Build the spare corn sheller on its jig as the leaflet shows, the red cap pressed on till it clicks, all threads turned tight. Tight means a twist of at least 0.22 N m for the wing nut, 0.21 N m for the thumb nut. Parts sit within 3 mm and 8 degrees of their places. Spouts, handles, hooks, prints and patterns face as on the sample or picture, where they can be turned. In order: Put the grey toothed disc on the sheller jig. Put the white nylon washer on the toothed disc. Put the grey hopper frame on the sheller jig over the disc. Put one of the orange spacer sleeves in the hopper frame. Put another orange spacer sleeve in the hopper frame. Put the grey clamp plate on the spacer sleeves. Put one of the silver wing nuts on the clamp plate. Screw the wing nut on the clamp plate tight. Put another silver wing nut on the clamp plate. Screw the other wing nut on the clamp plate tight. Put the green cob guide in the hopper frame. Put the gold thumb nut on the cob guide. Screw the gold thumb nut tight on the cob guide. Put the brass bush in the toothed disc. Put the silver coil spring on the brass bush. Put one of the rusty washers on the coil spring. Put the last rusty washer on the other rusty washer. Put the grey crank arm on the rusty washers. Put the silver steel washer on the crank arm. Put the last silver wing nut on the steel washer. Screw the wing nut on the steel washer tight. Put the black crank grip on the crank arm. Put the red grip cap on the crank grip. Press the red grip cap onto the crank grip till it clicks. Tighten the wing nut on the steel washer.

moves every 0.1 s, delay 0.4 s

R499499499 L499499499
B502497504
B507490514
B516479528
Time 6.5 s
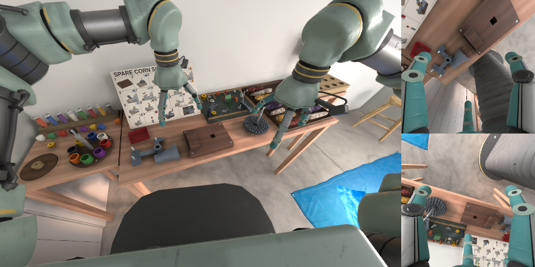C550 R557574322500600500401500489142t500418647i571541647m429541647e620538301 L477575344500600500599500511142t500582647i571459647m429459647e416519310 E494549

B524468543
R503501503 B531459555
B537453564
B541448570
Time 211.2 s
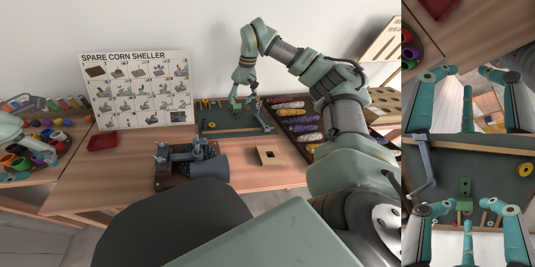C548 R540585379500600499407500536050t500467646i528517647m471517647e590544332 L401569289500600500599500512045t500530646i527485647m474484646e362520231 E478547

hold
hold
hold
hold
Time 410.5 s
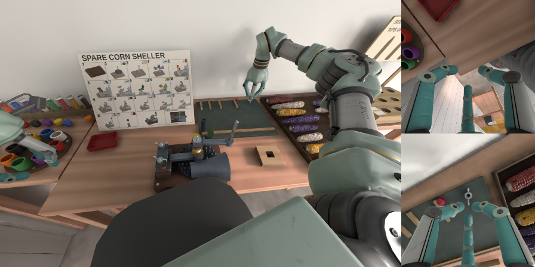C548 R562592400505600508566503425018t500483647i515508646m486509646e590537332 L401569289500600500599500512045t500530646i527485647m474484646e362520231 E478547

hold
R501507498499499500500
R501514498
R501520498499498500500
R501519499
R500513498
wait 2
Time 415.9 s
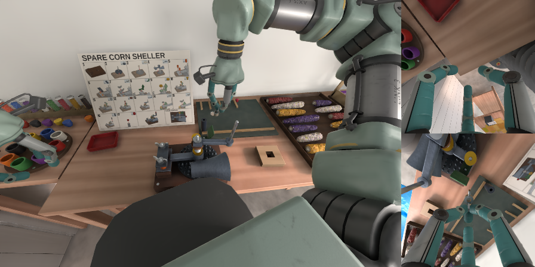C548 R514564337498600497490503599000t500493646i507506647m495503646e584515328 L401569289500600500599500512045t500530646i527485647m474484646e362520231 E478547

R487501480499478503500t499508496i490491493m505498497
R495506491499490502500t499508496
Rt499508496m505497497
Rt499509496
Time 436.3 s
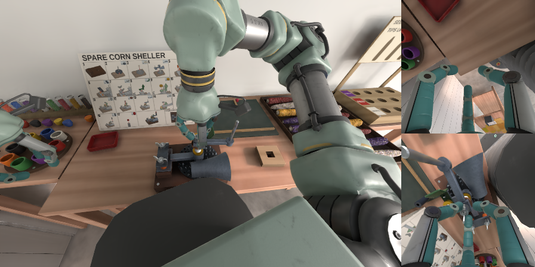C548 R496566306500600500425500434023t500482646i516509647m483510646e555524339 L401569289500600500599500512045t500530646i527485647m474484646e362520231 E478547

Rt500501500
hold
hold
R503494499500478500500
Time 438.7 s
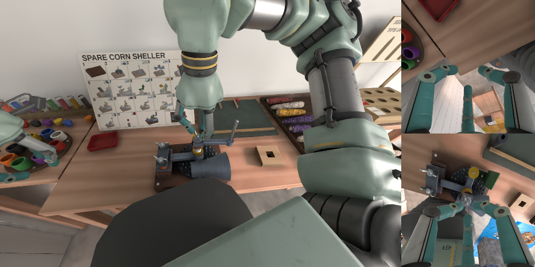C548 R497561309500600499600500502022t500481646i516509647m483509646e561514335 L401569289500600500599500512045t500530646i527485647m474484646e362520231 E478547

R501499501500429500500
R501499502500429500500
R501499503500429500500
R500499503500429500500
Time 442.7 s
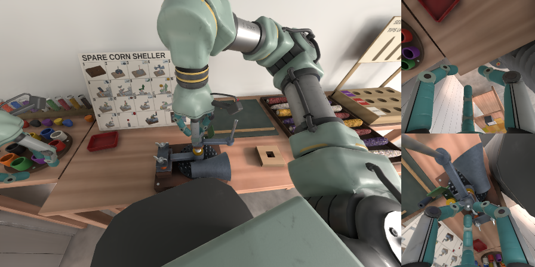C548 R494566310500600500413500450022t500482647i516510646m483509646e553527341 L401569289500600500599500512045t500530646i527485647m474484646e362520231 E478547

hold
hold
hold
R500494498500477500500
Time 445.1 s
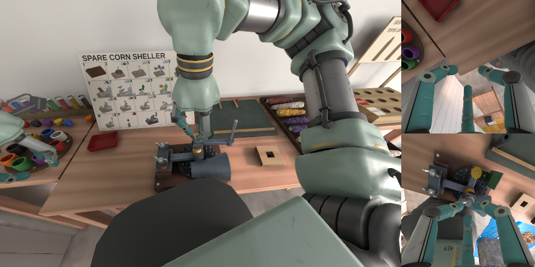C548 R495561308500600500600500502022t500481646i516509646m483509646e558515336 L401570289500600500599500512045t500530646i527485647m474484646e362520231 E478547

R503499498500429500500
R503499497500429500500
R504499498500429500500
R505499498500429500500
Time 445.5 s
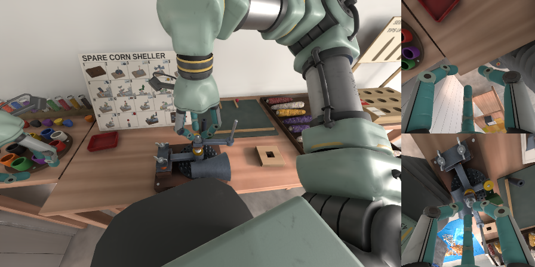C548 R495561307501600500567500574022t500481646i516509646m483509646e559513335 L401570289500600500599500512045t500530646i527485647m474484646e362520231 E478547

R505499499500429500500
R505501501500429500500
R505504502500432500500
R504510502500451500500
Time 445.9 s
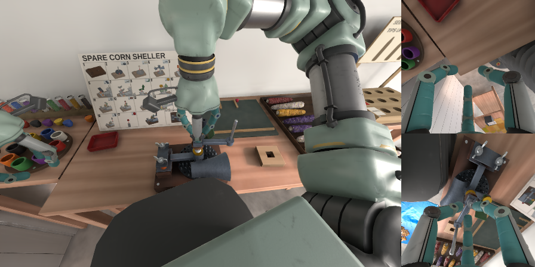C548 R496561307501600500491500600022t500481646i516509646m483509646e559511334 L401570289500600500599500512045t500530646i527485647m474484646e362520231 E478547

R502514500500477500500
R500513498500514500500
R498509497500544500500
R497504496500563500500
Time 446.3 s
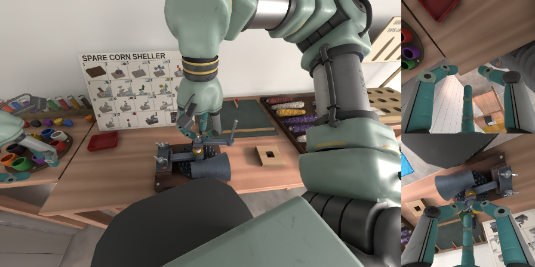C548 R497562307500600500422500563022t500481646i516509646m483509646e562511333 L401570289500600500599500512045t500530646i527485647m474484646e362520231 E478547

R496501496500570500500
R496500497500571500500
R495499498500571500500i499501500
R495499500500572501500i499502500m501499500
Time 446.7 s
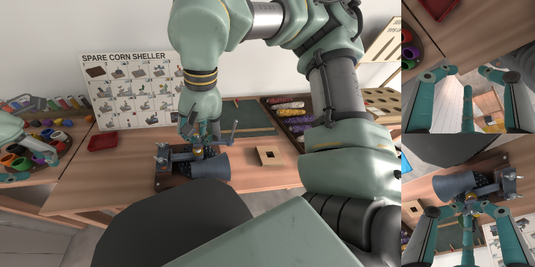C548 R497566307500600500433500574022t500481646i517509646m483509646e561513335 L401570289500600500599500512045t500530646i527485647m474484646e362520231 E478547

R496499501500572501500
R497500502500572500500
R497499503500571500500i498503500m502498500
R498499504500571500500
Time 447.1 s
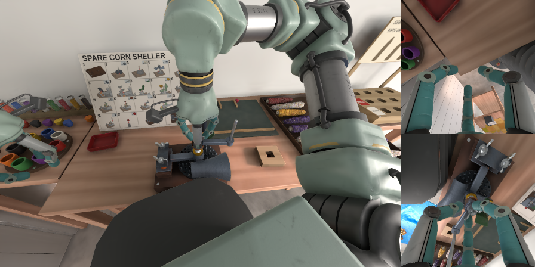C548 R496567306501600500498500600023t500481646i517508646m483510647e558515336 L401570289500600500599500512045t500530646i527485647m474484646e362520231 E478547

R499499504500572500500e497511504
R500500505500572500500i498503500e498513505
R501500505500572500500
R502499505500571500500i497504500
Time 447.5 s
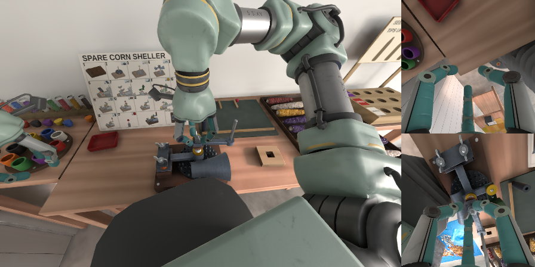C548 R494567307500600499579500562023t500481646i517508647m483510647e557517337 L401570289500600500599500512045t500530646i527485647m474484646e362520231 E478547

R504499504501571500500i498503500m502498499
R505499504501571500500
R506499503500572500500m502498498
R506499502500572500500
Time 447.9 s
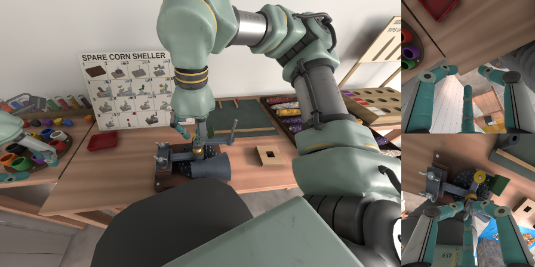C548 R493566309500600499599500483023t500481646i517509647m483510647e556520338 L401569289500600500599500512045t500530646i527485647m474484646e362520231 E478547

R506499501500572500500
R507499499500571500500
R507499498500571500500
R507499497500571500500m503498499e496515504
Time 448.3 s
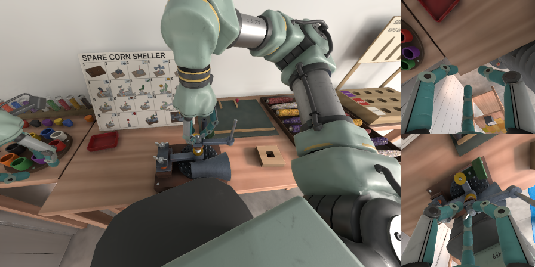C548 R494567311500600500555500416023t500481646i516509647m483509647e557523339 L401569289500600500599500512045t500530646i527485647m474484646e362520231 E478547

R506499496500572500500
R505499495500572500500
R504499495500568500500m504497498
R503499496500549500500m505496498
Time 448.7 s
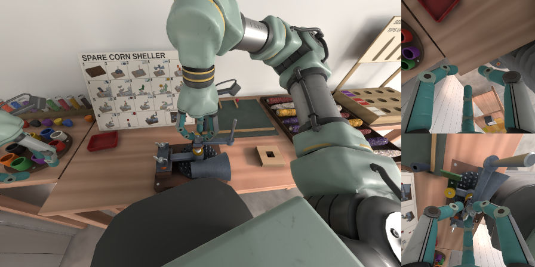C548 R496567311500600500476500403023t500481646i516509647m482510647e557526340 L401569289500600500599500512045t500530646i527485647m474484646e362520231 E478547

Ri499504500
Rm505495498
hold
Rm505494497
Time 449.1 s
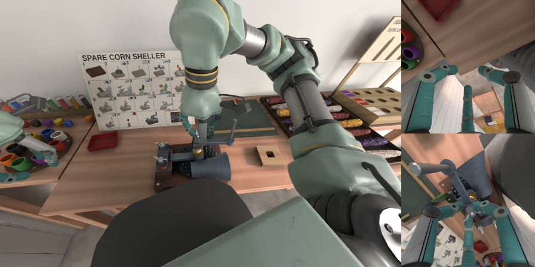C548 R498567310500600500418500443023t500481646i516509646m482512647e555531341 L401569289500600500599500512045t500530646i527485647m474484646e362520231 E478547

hold
R501496500500488500500i499502500m505493497
R500491502500467500500
R499486503500446500500i500501500
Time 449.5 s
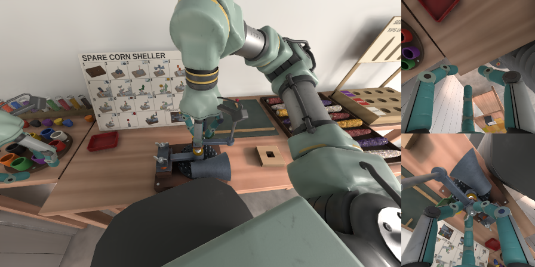C548 R498567310500600500407500463024t500481646i516510646m483511647e554533342 L401569289500600500599500512045t500530646i527485647m474484646e362520231 E478547

R498483503500434500500
R497485502500431500500i500499500
R496490501500430500500m501500500
R495495501500430501500i501498500m497503502
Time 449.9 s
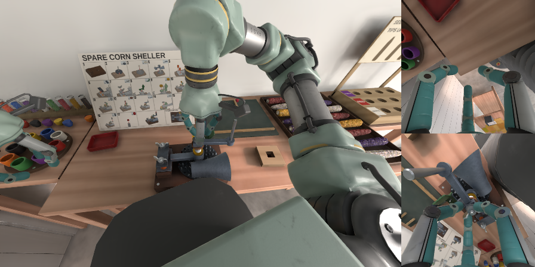C548 R498566310500600500417500445022t500481646i516511647m484509646e555531341 L401569289500600500599500512045t500530646i527485647m474484646e362520231 E478547

R495498499500429500500m496504502
R496499498500429501500i500499500e498493497
R496499497500430500500e497494498
R497499496500430501500
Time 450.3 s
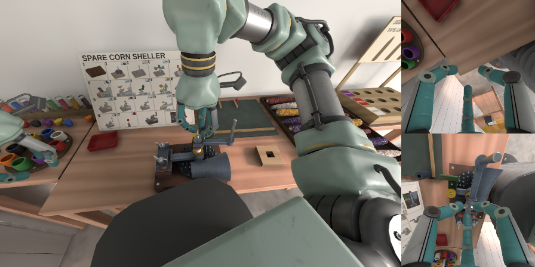C548 R496561311500600500471500404019t500481646i516511647m487505644e557523339 L401569289500600500599500512045t500530646i527485647m474484646e362520231 E478547

R497499495500430500500m500501500
R498499494501429500500
R499499494501429500500
R500499494500430501500
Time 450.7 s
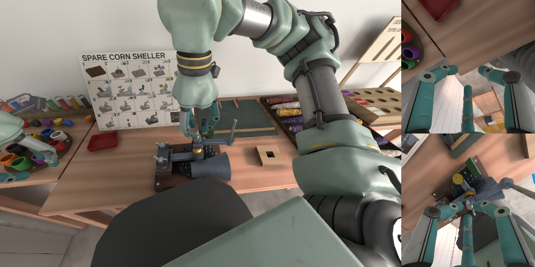C548 R494561311500600499558499419022t500481646i516509646m484509646e557520338 L401569289500600500599500512045t500530646i527485647m474484646e362520231 E478547

R501499494500430500500
R503500494500430500500
R504502494500430500500
R504508495500442500500
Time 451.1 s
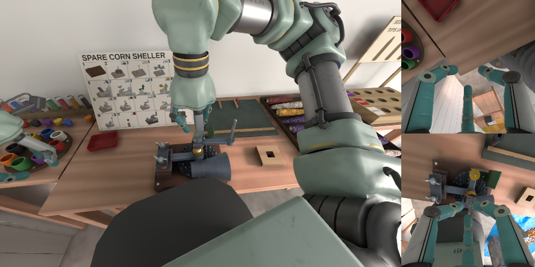C548 R493561309500600500599500487022t500481646i516509646m484510646e556516337 L401569289500600500599500512045t500530646i527485647m474484646e362520231 E478547

R503513497500463500500
R501514499500495500500
R500511501500527500500
R498506503500550500500
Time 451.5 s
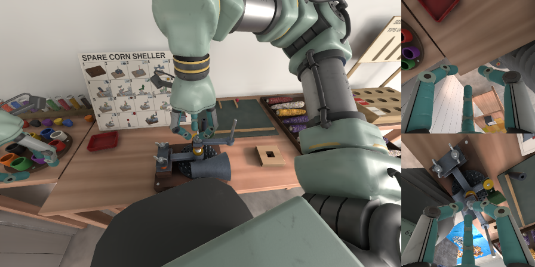C548 R494561307500600500584500555022t500481646i516509646m484510646e556514336 L401569289500600500599500512045t500530646i527485647m474484646e362520231 E478547

R499502504500561500500
R499501504500564501500
R501500504500564501500i499502500e499513505
R502500504500565501500
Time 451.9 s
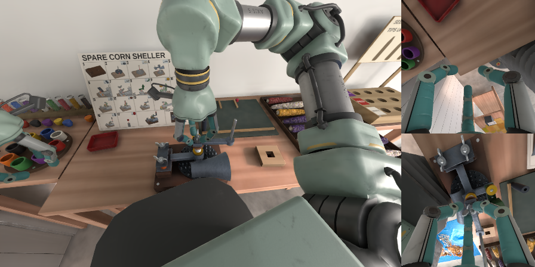C548 R494566307500600500575500566022t500481646i517509646m484510646e556516337 L401569289500600500599500512045t500530646i527485647m474484646e362520231 E478547

R503500504500565500500m501497500
R504499504500565500500i499506501m501496500
R505499503500565500500
R505499502500565500500i499507501m502495499
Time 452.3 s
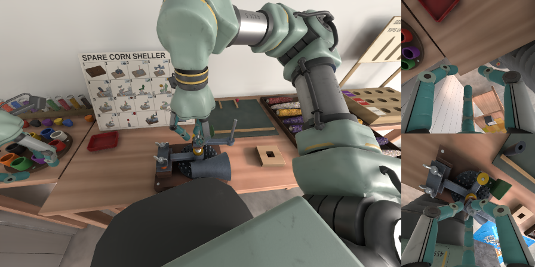C548 R493566309500600500600500499023t500481646i518505646m483512647e556519338 L401569289500600500599500512045t500530646i527485647m474484646e362520231 E478547

R506500502500565500500i499508501
R506500501500565500500m502494498
R507500500500565500500i498509501m502493498
R506499499500554500500i498510501
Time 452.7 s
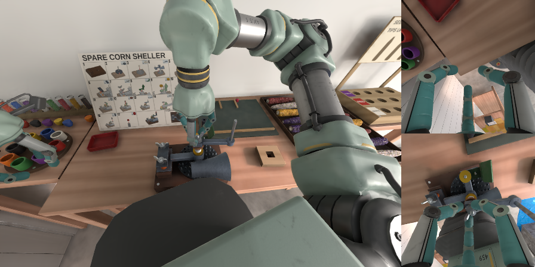C548 R494567310500600500572500431024t500481646i518504646m482512648e556523339 L401569289500600500599500512045t500530646i527485647m474484646e362520231 E478547

R504499499500534500500i499511501m503492497
Rm504491497
R501499499500505500500i498515502m505488497
Ri498517502
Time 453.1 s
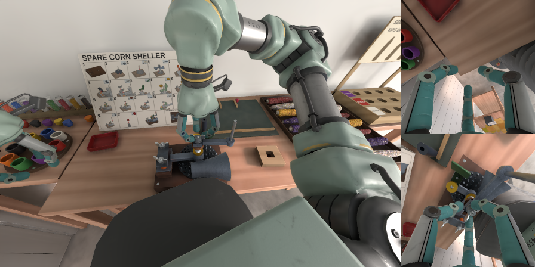C548 R496567311500600500507500400024t500481646i517504646m482513648e557526340 L401569289500600500599500512045t500530646i527485647m474484646e362520231 E478547

Ri498518502m506486496
R500499498501502500500i498519502m507485496
R501500498501509500500i500518502m507484495
R502499498501517500500m508483494
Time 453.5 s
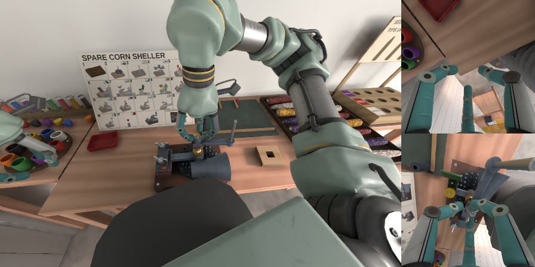C548 R496567311500600500486500401025t500481646i517503645m481516648e557527340 L401569289500600500599500512045t500530646i527485647m474484646e362520231 E478547

R502500498500516500500i500520502m508482494
R501499498500511500500i499522503m509481494
Ri499524503
Ri499526503m509478493
Ri499527502m509477492
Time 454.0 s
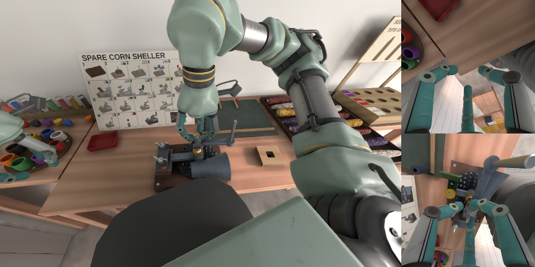C548 R496567311499600500479500402025t500481646i518502645m482517648e557527340 L401569289500600500599500512045t500530646i527485647m474484646e362520231 E478547

Ri499528503m510476492
R500500498500491499500i499530502m510475491
R498500499500473499500i499531502m510474490
R497499499500458499500i499532502m511473490
R497499498500452500500i499532501m511472489e498496499
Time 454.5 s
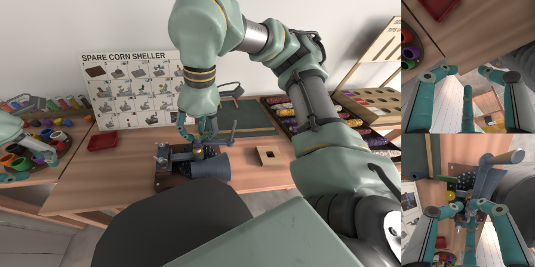C548 R496567311499600500472500404026t500481646i518501645m483518648e557528340 L401569289500600500599500512045t500530646i527485647m474484646e362520231 E478547

R498497498501458500500i498531501m510473489
R498494498501467500500i497530500m510475489
R500487498501478500500m511478489
R501479497500488501500i497524499
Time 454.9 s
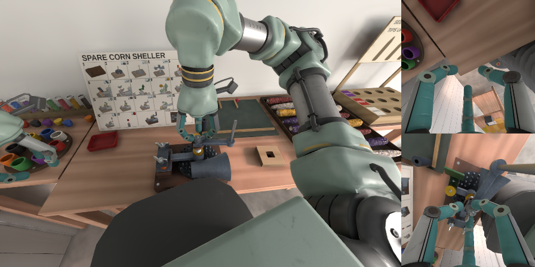C548 R496567311500600500503500400024t500481646i518507646m482512647e557527340 L401569289500600500599500512045t500530646i527485647m474484646e362520231 E478547

R509474492500492501500i496522498m511481489
R519474484500491501500i491518496m512483489
R530480478500488500500i498488499m505499497
R537485475500485500500i500480500m494515507
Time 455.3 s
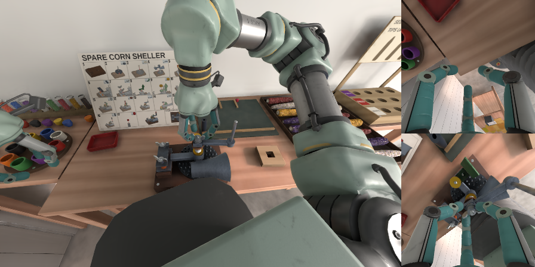C548 R495565311500600500541500409027t500481646i519516649m481504647e556524339 L401569289500600500599500512045t500530646i527485647m474484646e362520231 E478547

R539488479500487500500i501482500m492517508
R537492486500491500500i500489500m493514506
R531496495i502492500m498509503
R521498503
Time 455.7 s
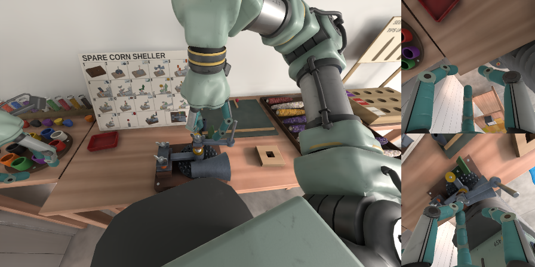C548 R501558306500600500551500414027t500481647i514528646m490490639e560519337 L401569289500600500599500512045t500530646i527485647m474484646e362520231 E478547

R512499509
R504499513m500501500
R501499514
R499499514
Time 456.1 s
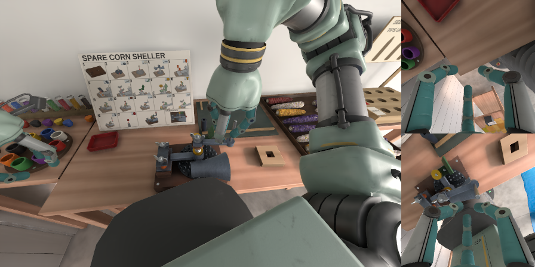C548 R512555302499600500559501420022t500481646i516512647m484508646e569518335 L401569289500600500599500512045t500530646i527485647m474484646e362520231 E478547

R499499512
Ri501497500
R500499504
hold
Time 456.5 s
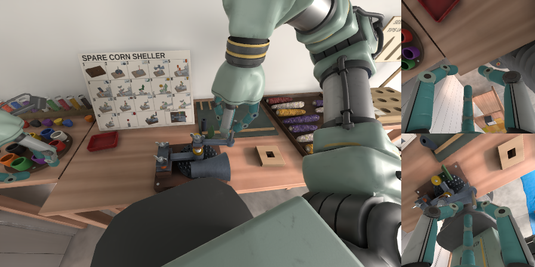C548 R514555306500600500559500420023t500481646i516511647m484509646e574519333 L401569289500600500599500512045t500530646i527485647m474484646e362520231 E478547

Ri502494500
Ri502494500
Ri502494499
Ri501494499
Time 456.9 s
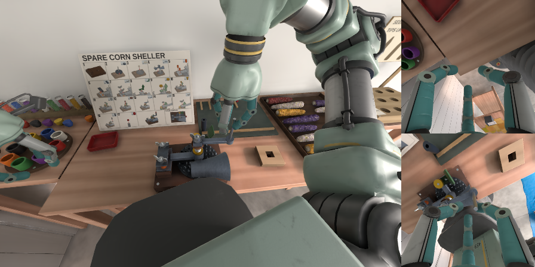C548 R514555309500600500559500420023t500481646i515513647m484509646e575519333 L401569289500600500599500512045t500530646i527485647m474484646e362520232 E478547

Ri501494499
hold
hold
hold
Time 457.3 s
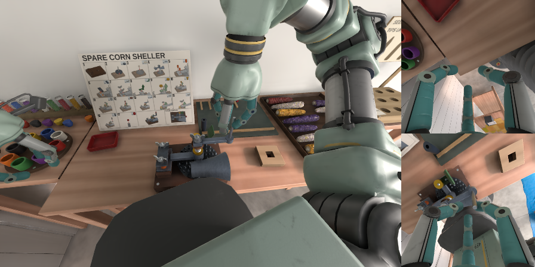C548 R514555309500600500559500419023t500481646i517510647m484509646e576519333 L401569289500600500599500512045t500530646i527485647m474484646e362520232 E478547

R492499495500499500500i499496499
R484499492500498500500i499497499
R475500492500490500500
R471502495500480500500i499501500
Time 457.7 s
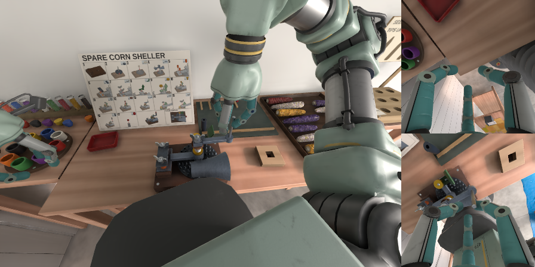C548 R514555309500600500559500419023t500481646i518509647m484509646e576519333 L401569289500600500599500512045t500530646i527485647m474484646e362520232 E478547

R468505499500466500500i499503501
R467507503500456500500
R469508505500452500500
R472509506500455500500i500501500
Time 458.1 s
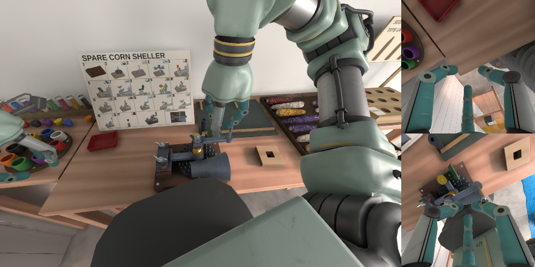C548 R510555307500600500562500421022t500481646i517506646m484509646e570518335 L401569289500600500599500512045t500530646i527485647m474484646e362520231 E478547

R481512504500468501500
R489515502500481501500
R497517500
R500518500500501500500
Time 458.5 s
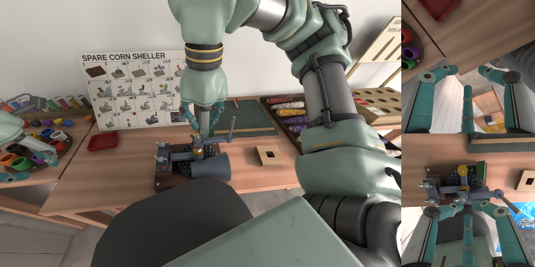C548 R497558308500600500592500462022t500481646i516509647m484509646e560517336 L401569289500600500599500512045t500530646i527485647m474484646e362520231 E478547

R502514501500522500500
R503509502500544500500
R504503503500561500500
R505501503500568500500e502515505
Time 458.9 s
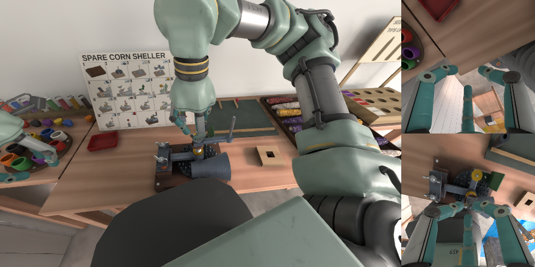C548 R493563309500600499599500484022t500481646i516509647m484509646e556519338 L401569289500600500599500512045t500530646i527485647m474484646e362520231 E478547

R505499503500569500500e500514504
R506499502500568500500e500515504
R505499501501562500500
R505499500500553500500
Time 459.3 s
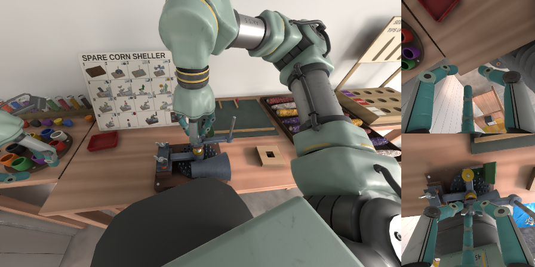C548 R494567310500600499585500448023t500481647i517509647m484509646e556523339 L401569289500600500599500512045t500530646i527485647m474484646e362520231 E478547

R504499499500540500500i499502500
R503499499500530500500m501496499
R503499499500520500500i499505500m502494499
R502499498500514500500i499508501
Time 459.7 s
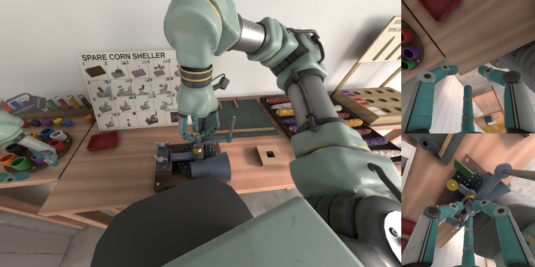C548 R495567311500600500516500401024t500481647i518507647m483512647e556527340 L401569289500600500599500512045t500530646i527485647m474484646e362520231 E478547

R501499498500509500500i498509501m503491498
R501499499500506500500i498511501m504490498
Ri498513502m504489498
Ri497514501
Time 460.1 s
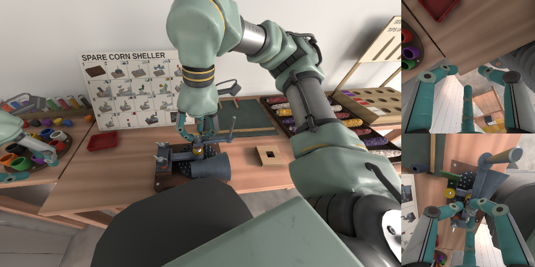C548 R496566311499600500484500401026t500481647i519502646m482516647e555529341 L401569289500600500599500512045t500530646i527485647m474484646e362520231 E478547

Ri497515502m505487497
Ri497516501
Ri497518502m505486496
Ri496519501m506485495
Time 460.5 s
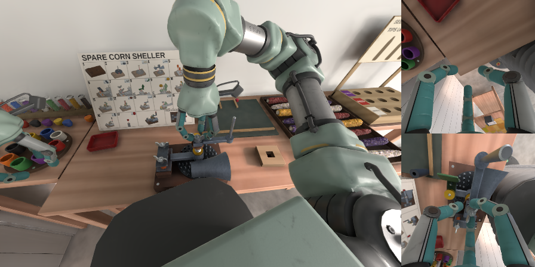C548 R496566311499600500476500403026t500481647i519501646m483517648e556530341 L401569289500600500599500512045t500530646i527485647m474484646e362520231 E478547

Ri496520501m506484495
Ri496521501m506483495
Ri495522502m507482495
Ri495523502m507481494
Ri495524502m507480494
Ri494525501m508480493
Ri494526501m508479493
Ri494527500m508478492
R500500498501499499500t500496500i497530500m505479492
R499500498501483499500t500492500i502534499m501481493
R497499498501465500500i503535499m500481493
R496498498500454500500i504536499m499480493
R497497497500454500500t500499500i503536499m498481494
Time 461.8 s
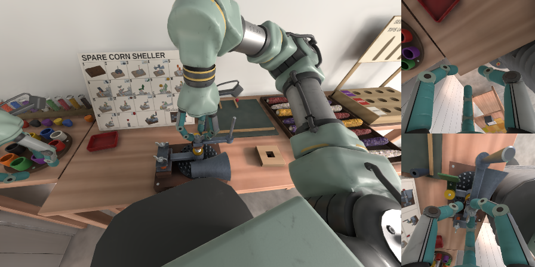C548 R496566311499600500477499403026t500481647i519502646m483516648e556530341 L401569289500600500599500512045t500530646i527485647m474484646e362520231 E478547

R498493496500462500500i504533500m497482495
R499489495500471500500i504530500m498485496
R500484495500481500500i503528499m498488497
R499481498500487500500i501491502m501497499
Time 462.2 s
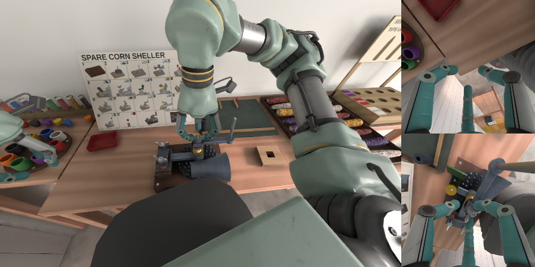C548 R495567311500600500509500400032t500473647i519511644m482512645e556528340 L401569289500600500599500512045t500530646i527485647m474484646e362520231 E478547

R500485500500493500500i499477502m500510504
Ri499476501m500516505
Rm500514504
Ri499493499m500508502
